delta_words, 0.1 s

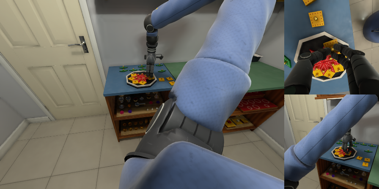R 66 412 759, 0 100 0, -19 0 -98, 2, tips 0 -14 177, 15 14 178, -15 9 177. Base. Head -64 39. Camera 1270, 0 63 77, 100 0 0

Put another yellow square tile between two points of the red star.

R left 12 down 11 away 3 cw 1 close 2t500503499i500495499m500500500 B500500500
